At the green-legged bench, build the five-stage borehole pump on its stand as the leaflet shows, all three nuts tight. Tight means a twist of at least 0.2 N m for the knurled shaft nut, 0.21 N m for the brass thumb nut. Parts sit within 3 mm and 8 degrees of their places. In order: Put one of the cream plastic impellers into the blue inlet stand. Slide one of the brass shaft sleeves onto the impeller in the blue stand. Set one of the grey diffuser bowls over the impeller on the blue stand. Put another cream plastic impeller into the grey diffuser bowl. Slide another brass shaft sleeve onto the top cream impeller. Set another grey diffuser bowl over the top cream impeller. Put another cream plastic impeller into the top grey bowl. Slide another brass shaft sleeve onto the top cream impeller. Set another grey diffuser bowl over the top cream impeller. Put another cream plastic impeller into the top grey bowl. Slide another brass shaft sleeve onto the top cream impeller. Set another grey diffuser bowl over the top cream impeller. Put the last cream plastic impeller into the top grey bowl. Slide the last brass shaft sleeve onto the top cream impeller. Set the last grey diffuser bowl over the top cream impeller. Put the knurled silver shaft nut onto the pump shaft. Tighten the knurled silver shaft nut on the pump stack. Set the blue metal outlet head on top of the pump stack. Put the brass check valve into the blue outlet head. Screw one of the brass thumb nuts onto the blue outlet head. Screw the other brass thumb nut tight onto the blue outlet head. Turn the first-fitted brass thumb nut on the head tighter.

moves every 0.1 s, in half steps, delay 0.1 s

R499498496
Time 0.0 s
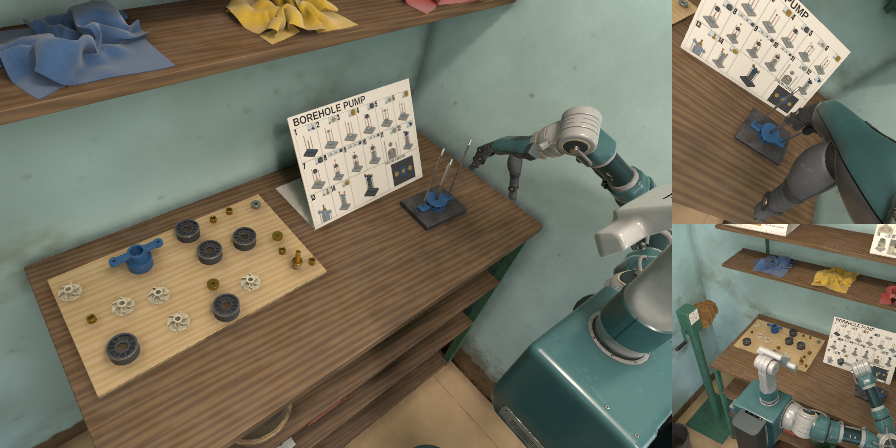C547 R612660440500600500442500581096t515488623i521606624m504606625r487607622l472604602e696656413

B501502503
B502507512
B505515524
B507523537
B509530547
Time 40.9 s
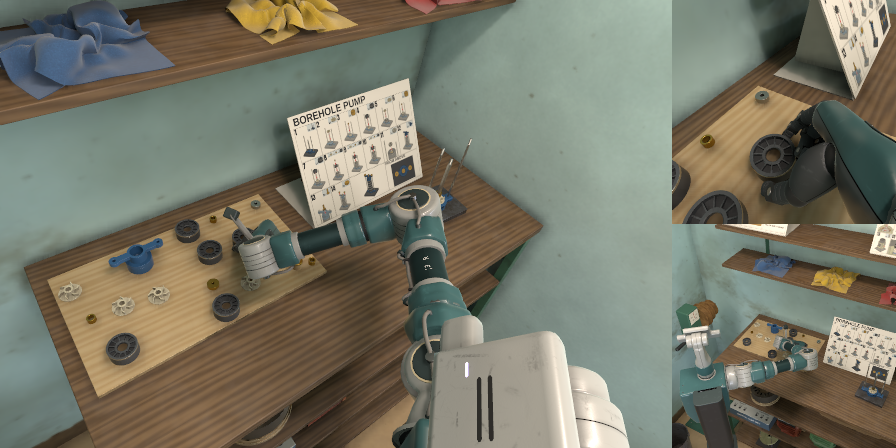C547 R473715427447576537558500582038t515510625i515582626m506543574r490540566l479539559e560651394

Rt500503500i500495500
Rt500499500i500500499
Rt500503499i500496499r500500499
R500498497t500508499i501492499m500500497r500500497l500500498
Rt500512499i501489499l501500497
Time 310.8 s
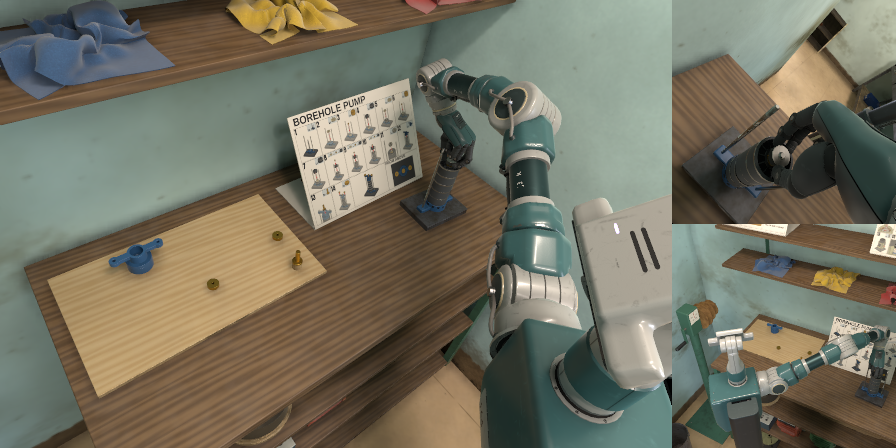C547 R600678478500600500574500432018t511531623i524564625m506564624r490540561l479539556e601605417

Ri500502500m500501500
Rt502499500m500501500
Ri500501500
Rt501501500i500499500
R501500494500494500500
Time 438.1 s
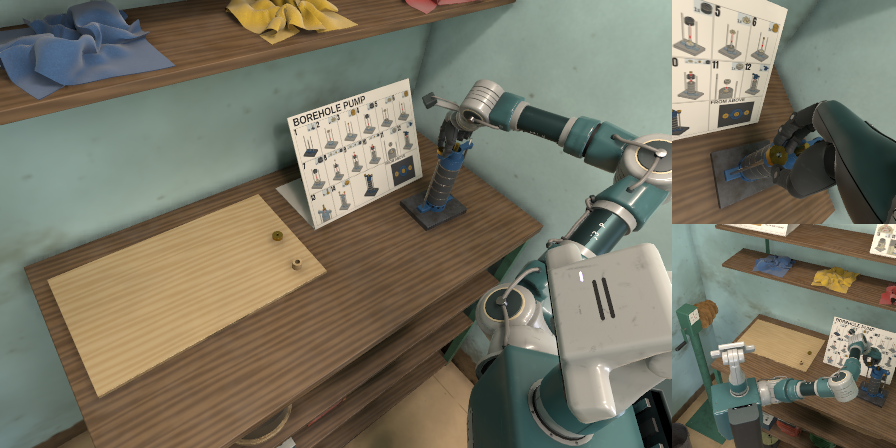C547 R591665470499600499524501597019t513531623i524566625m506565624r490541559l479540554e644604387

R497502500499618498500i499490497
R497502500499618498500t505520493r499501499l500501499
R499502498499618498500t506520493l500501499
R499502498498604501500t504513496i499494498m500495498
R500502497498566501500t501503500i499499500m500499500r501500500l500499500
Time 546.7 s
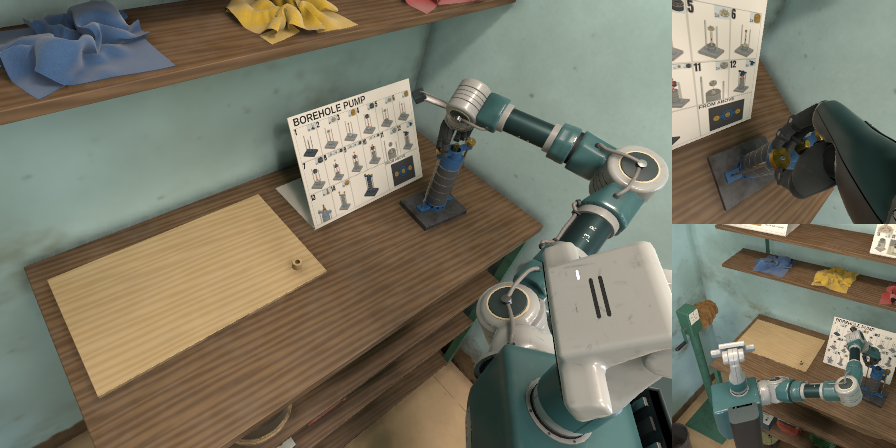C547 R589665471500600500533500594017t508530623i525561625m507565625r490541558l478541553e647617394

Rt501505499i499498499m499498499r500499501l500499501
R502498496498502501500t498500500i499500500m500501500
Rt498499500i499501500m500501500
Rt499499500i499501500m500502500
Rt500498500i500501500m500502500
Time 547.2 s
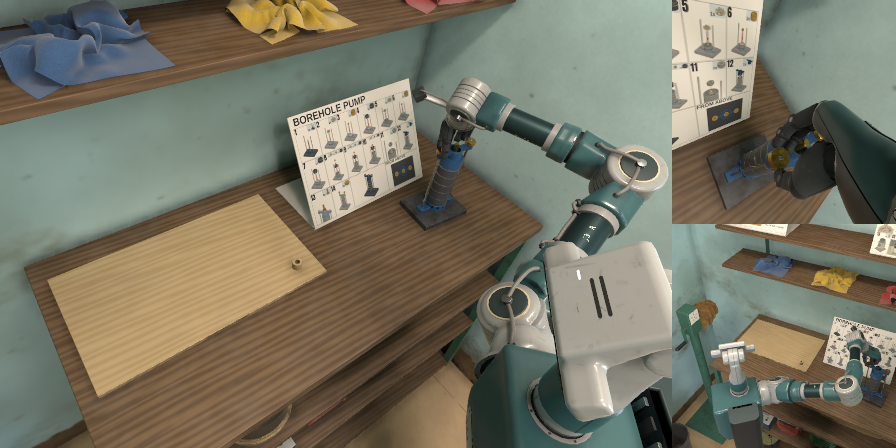C547 R589665471500600500535501594022t507528624i525564626m506566625r490540559l478540553e646617394

Rt502496500i500504500m500504500r500500502l501500502
R498500497t505497500i499505499m500502500r500500503l501499503
Rt506498500m500500501r500500503l501498503
Rt505500501i499502500m500499500l500499503
Rt504500501i500500501r500500502
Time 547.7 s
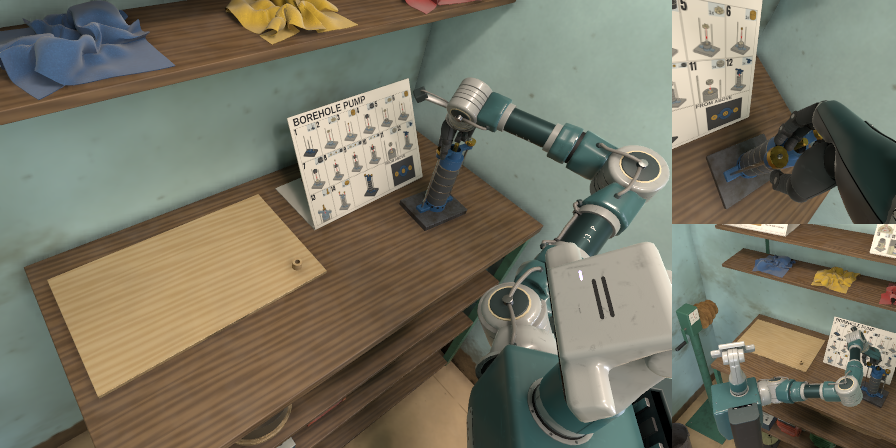C547 R590665471500600499535501594029t512525624i524569625m506569626r490540562l479538556e646617394

Rr500500502
Ri500499500r500500502l501500502
Rr500500502
hold
R499498498502486499500r500501502l500501501
R499498498500444500500
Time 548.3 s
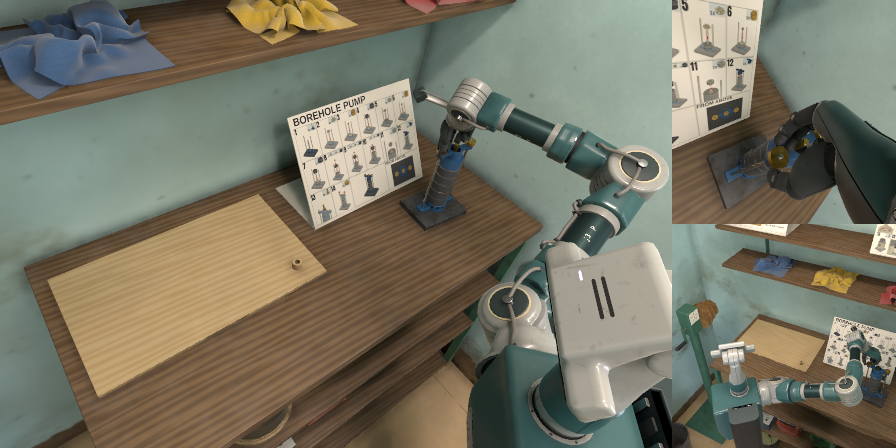C547 R590665471500600499534501594028t515525625i524568625m506568625r490540565l479538559e646617394

R500498497500406500500e549548472
R503498498500394500500
R503498498501400502500
R499498498501432502500
hold
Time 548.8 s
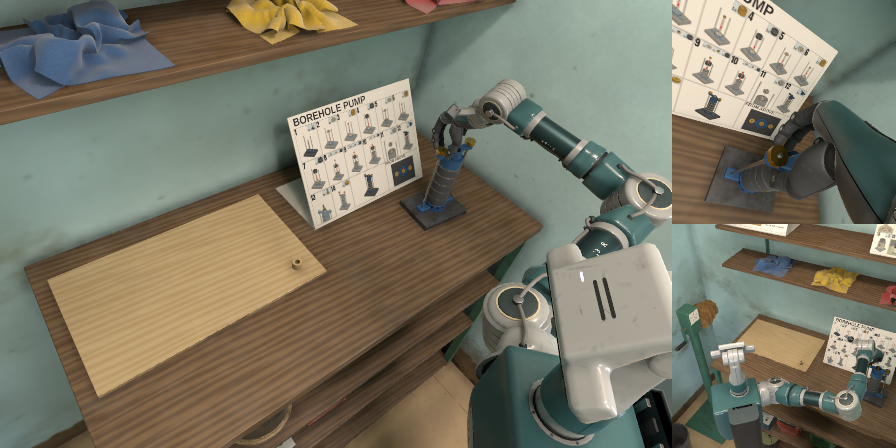C547 R590665471500600499459501591029t515525625i524568625m506569625r490541566l479539560e655627389

R496500498502494499500
Rt500503500i500497500m500498500
Rt500506500i500495500m500495500
Rt500506500i500495500
Rt500506500i500499500m500495500
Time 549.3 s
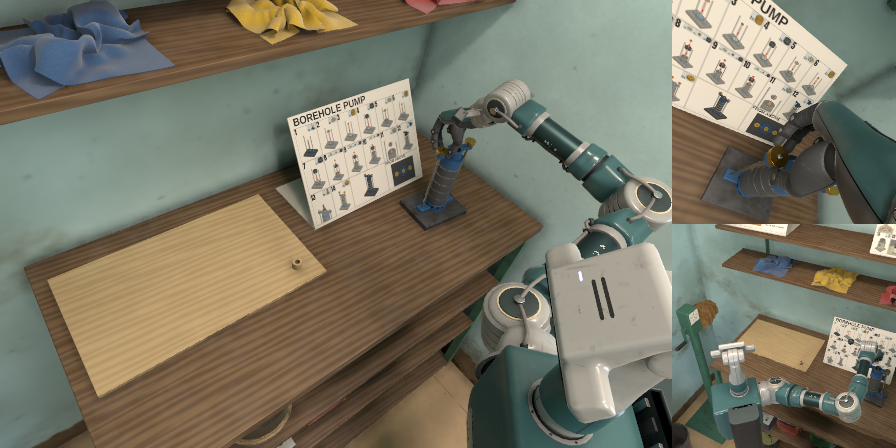C547 R590665471500600500453500588023t515528625i524566626m506566625r490541566l479539560e656629389

Rt501506498i499496499m500498499r500500499l500500499
Rt502520493i498490497m499492496r500500497l500500498
R498500497500504500500t503530488i498484495m499487494l500500497
R498500497500536500500t503530488m499487494r500500497l501500497e491482504
R499500498500576500500t504531487i497484494m500486494r500500497e482484516
R497500500500602500500t505531487i496484494r500500497l501501498e464470529
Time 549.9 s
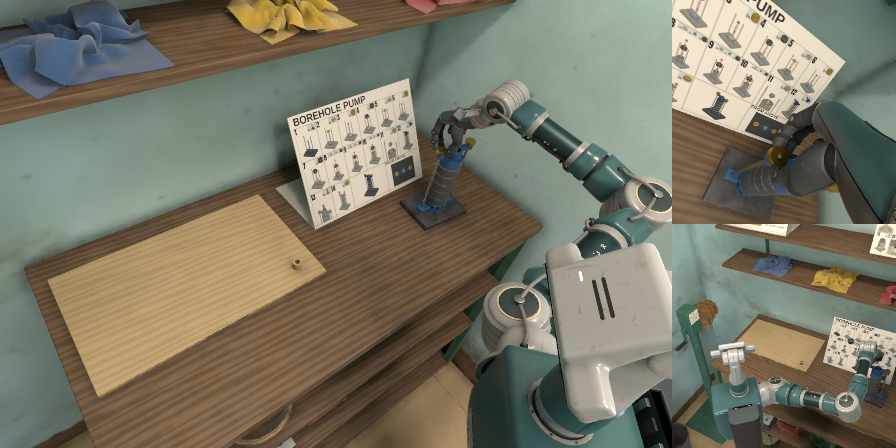C547 R590665471500600499462500592018t514530624i525564625m506564625r490540563l479539557e656628389

R497498500500610500500t509533485i496483493m499483492r500500497l500500498e448464540
R496498498500584500500t512532486i497483494m499485493r500500497l500500498
R496498498500542500500t514530487i497483494m499487494l500500498
R496498498500514500500t517529488m500490496r500501497l500501498
Rt515525491i497485495m500493498r500500498l500500498
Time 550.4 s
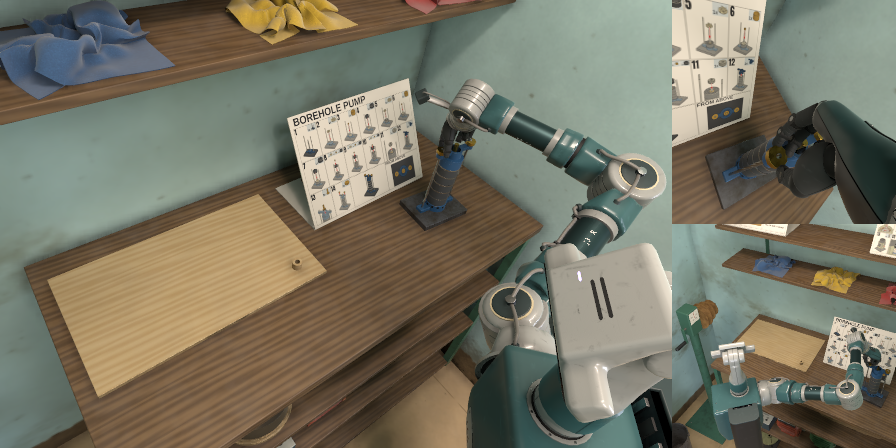C547 R591666471500600500533500595013t506533622i525563625m505559623r490540559l479540554e648621394

R492498499500502500500t506511497i498493498m500498499r500500499l501500500
Rt498500500i500499500m500501500r500499502l500499501
Rt499499500i500501500m500502500r500500502
Rt500499500i500501500m500502500l500500501
Rt501499500i500502500m500503500
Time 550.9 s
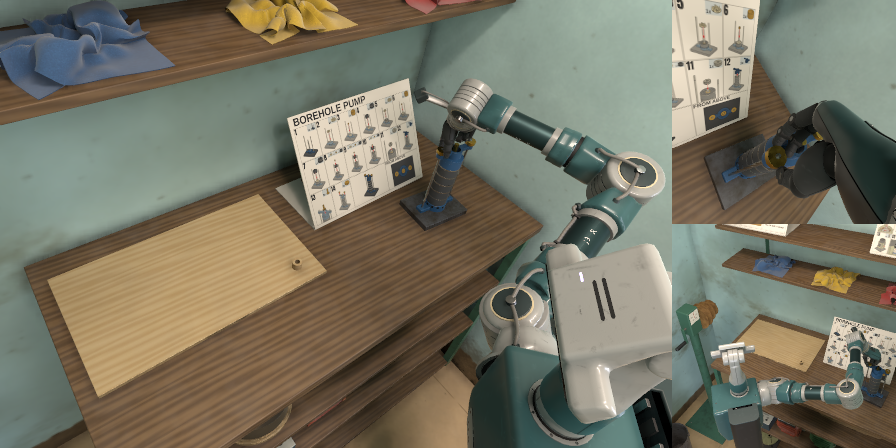C547 R590665471500600500535500594016t505531623i525565626m505560623r491540559l479539553e647621395

Rt501497500i500504500m500504500
Rm500504500
Rt502497500i500501500
Rt501499500
hold
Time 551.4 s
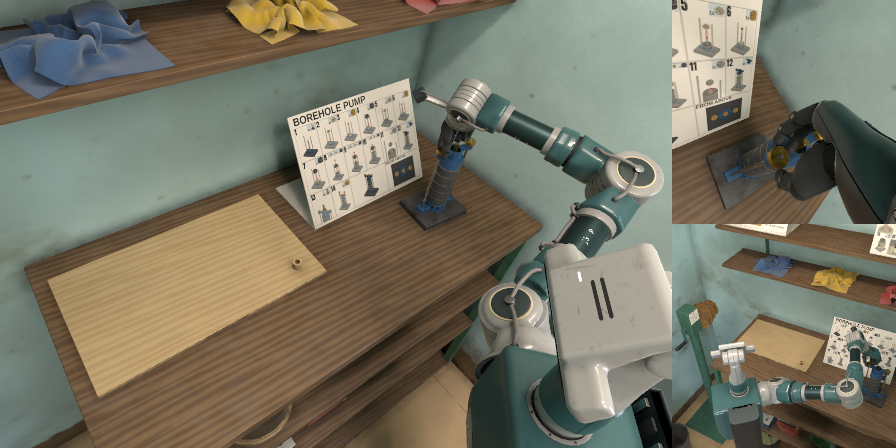C547 R590665471500600500535500594024t506528623i525569626m505566623r491540559l479540554e647621395

Rm500499500
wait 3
R499498498500464500500
R499498498500426500500e538530475
R502498496500408500500
R502498496500412500500
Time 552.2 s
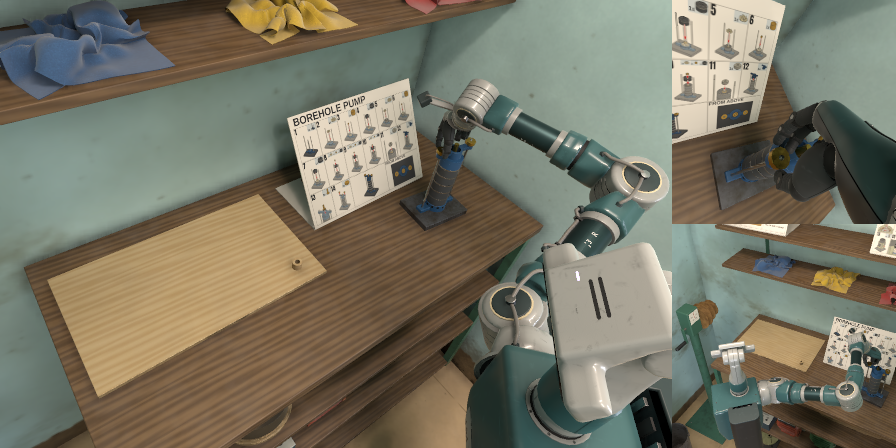C547 R589665471500600499511501599024t507527623i525568626m505565624r491540559l479540554e651623392

R499498498501444502500
R497498500501476502500
hold
Rt508501502i499496500m501501502r499500507l500499506
Rt508504502i499494500m501498502
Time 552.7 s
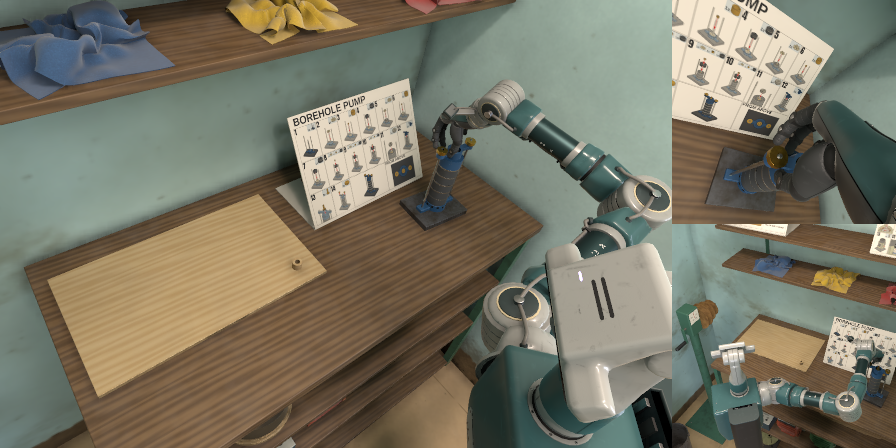C547 R590665471500600499469501595024t507527623i525568626m505565624r491540559l479540554e655629389

Rt507504501i499494500
Rt503501500i499499500m500495500
Rt502510497i499494498m500497498
Rt503523493i498488496m500492496r500500497l501500498
R498500497500506500500t505533487i497483494m500487493e496506508
R498500497500536500500t505534485i497482493m499486493l501500497e487484509
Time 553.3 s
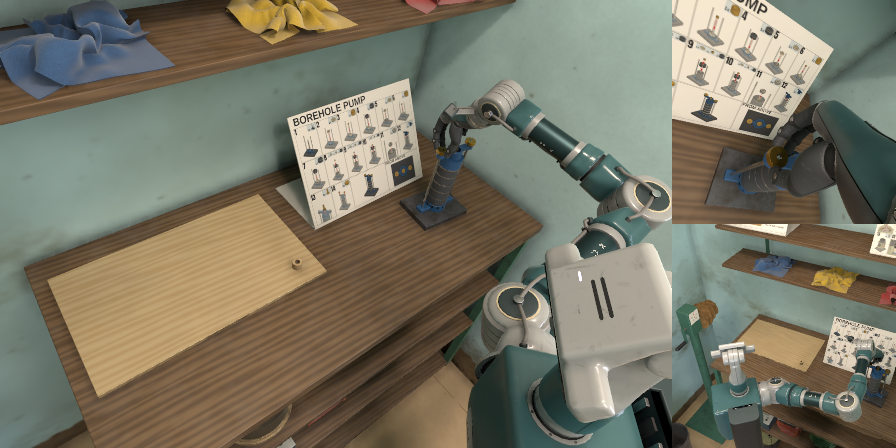C547 R590665471500600499469500595020t513529624i524565626m506564625r490540566l479539560e655629389

R496500498500568500500r500500497l501500497
R495500496500586497500t506532486e458456528
R494500499500584497500t509528489i496483494m500489495r500500497l501500497
R497498500500556500500t513529488i496483494m500486495r500500497
R499498498500526500500t516528489m500486495l500500498
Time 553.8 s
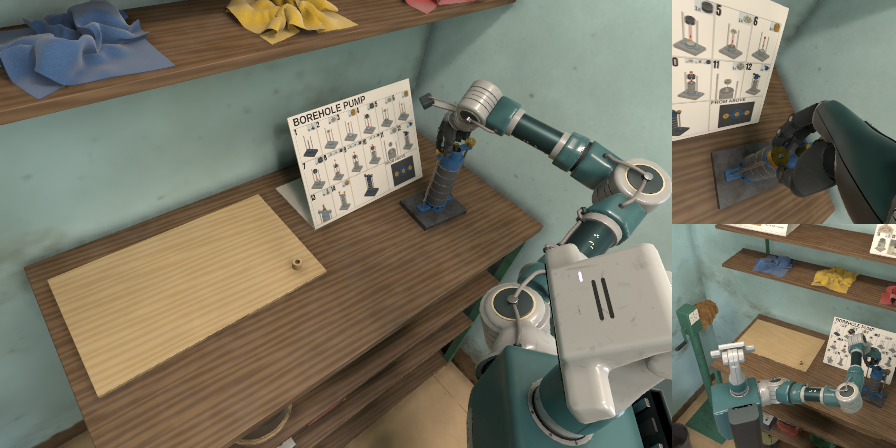C547 R590666471500600500522500598015t505533623i525563625m505563624r490540561l479539555e649622393

R499498498500508500500t518527490i496486495m500488495r500501497l500501498
R498498497499504498500t514520494i497489497m500492497
Rt504507499i499496499m500499499r500500501l501500500
Rt497500499i501499499m500504501l500500501
Rt497499499i500500499m500504501
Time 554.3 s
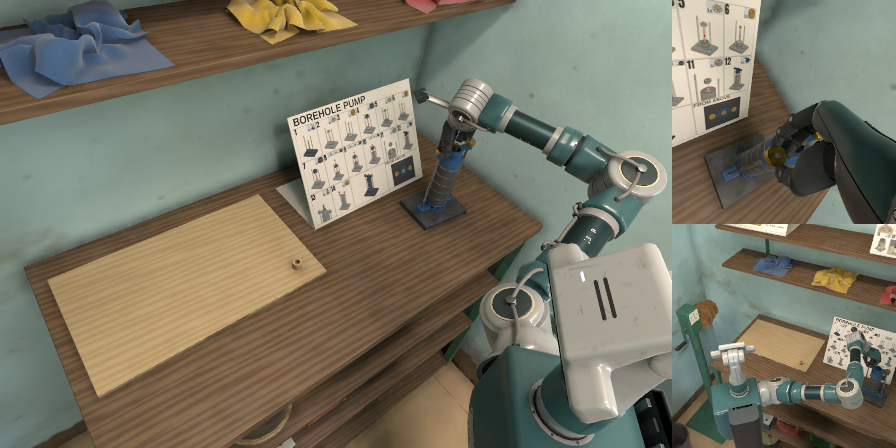C547 R591665471500600500534500594013t507533623i526564626m505559623r490541558l479540553e647620395

Rt499498499i500501499m500504500l500499501
Rt500498500i500502500m500503500
R496498498t502494500i499504500m500505500r500500501l501500501
Rt508493502m501506501r500500502l500500503
Rt509495502i498502500m501506501r500499503
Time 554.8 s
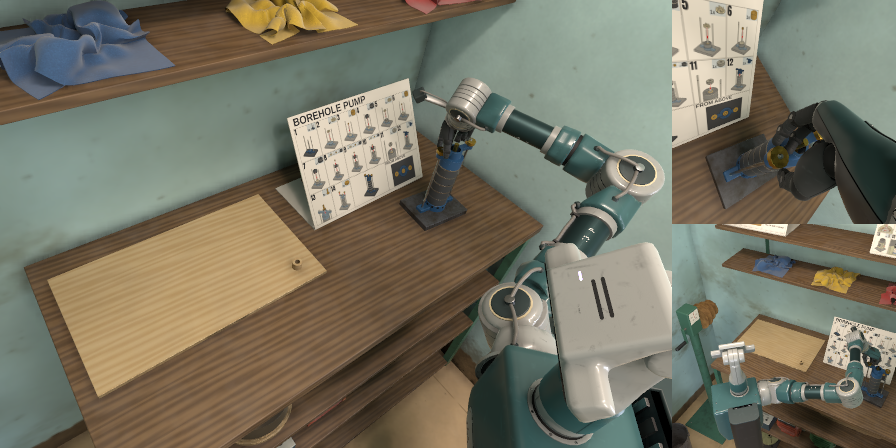C547 R590665471500600499534501594022t504529622i526566625m505566624r490540560l479539554e647620395

Rt508499502m501501501r500500502l500500503
Rm500498501r500500502l500500503
Rt503501500r500500502
Rr500500502
Rr500500502
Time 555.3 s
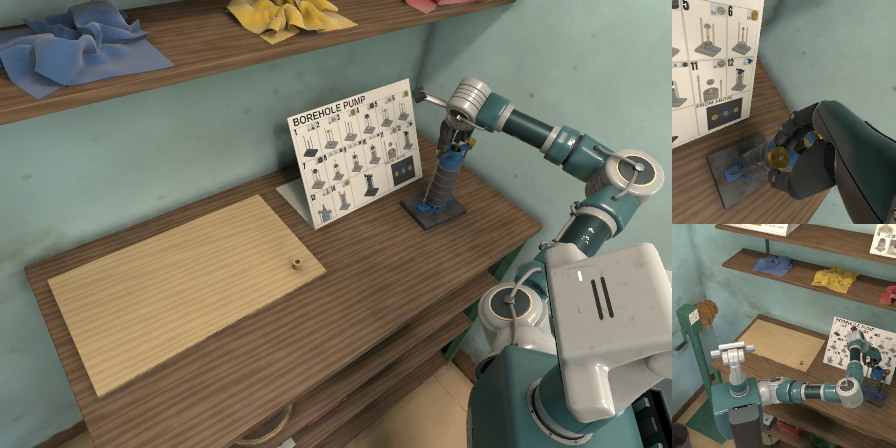C547 R590665471500600499534501594028t514525624i524568625m506568626r490540564l478539559e647620395

hold
Rt500497500i499502500m500503499
hold
Rm500502500
hold
R499496498t500497500i500503500m500503500
R498484497i500504500m500504500
R495468494m500503500
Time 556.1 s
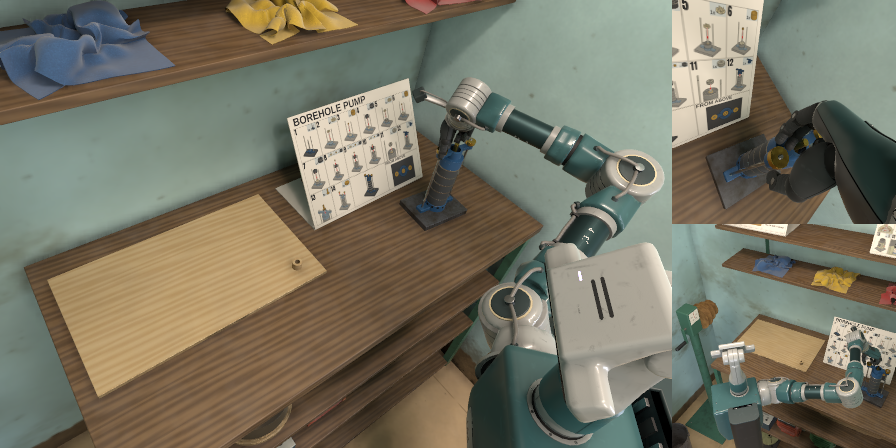C547 R590665471500600499534501594034t515522624i523571625m506571625r490540566l478539559e647620395

R486456478t500493500i500507500m500506500
R476452460e496494501
R463454443
R456460433
R454462430
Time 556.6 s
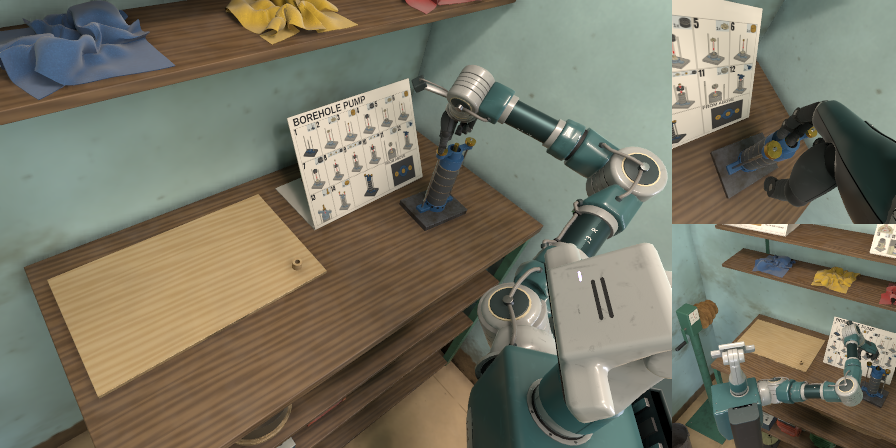C547 R585655464500600500534500594049t514515624i523579625m506579625r490540566l478539559e646618395

R453462428
R454462430498500501500
R455464431
R465472444e482466496
R474480460e486466491
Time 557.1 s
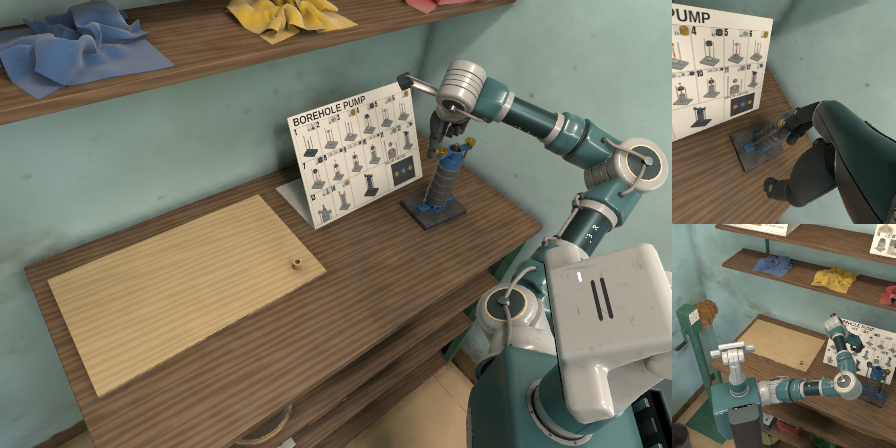C547 R574645447500600500534500594050t514514624i523579625m506579625r490540566l478539559e642613395

R485488476
hold
R499498498
hold
hold
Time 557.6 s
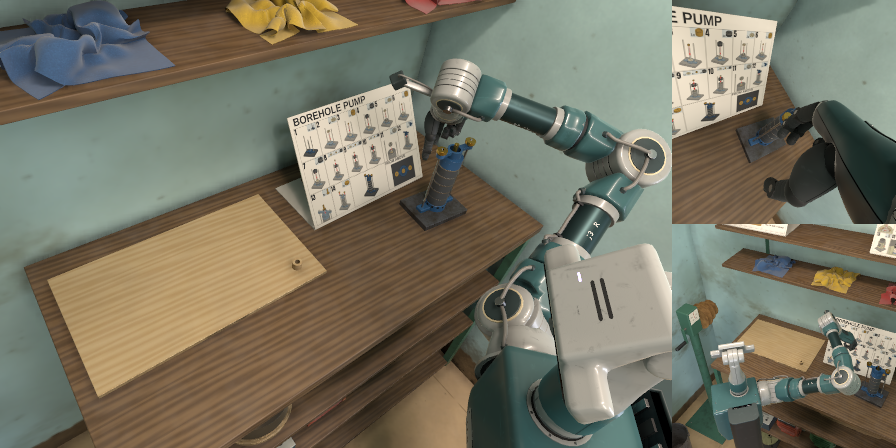C547 R570643442500600499535501594050t514514624i523579625m506579625r490540566l478539559e640608394

hold
hold
hold
hold
hold
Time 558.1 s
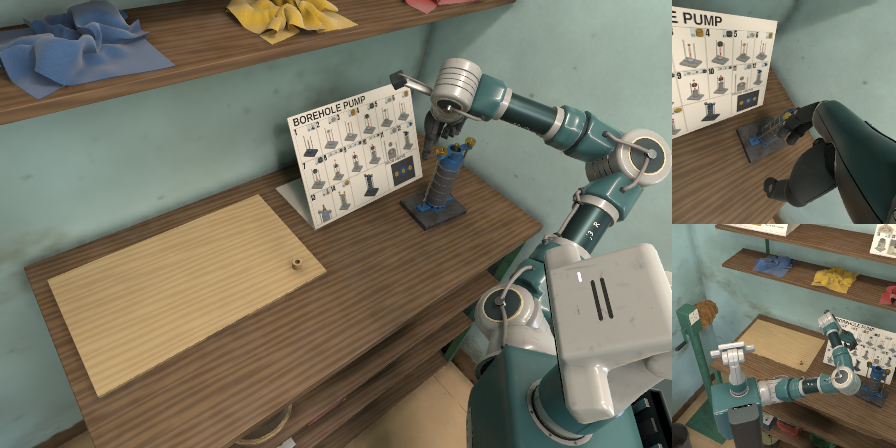C547 R570643442500600499534501594050t514514624i523579625m506579625r490540566l478539559e640608394

hold
hold
hold
hold
hold
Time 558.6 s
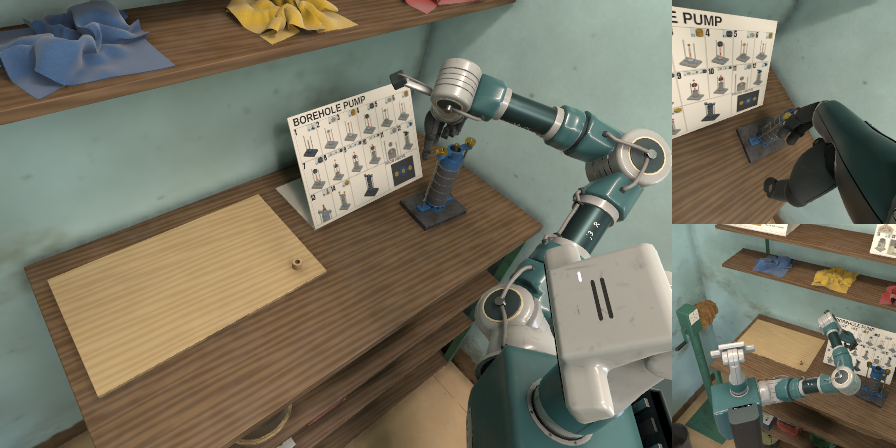C547 R570643442500600499534501594050t514514624i523579625m506579625r490540566l478539559e640608394

done
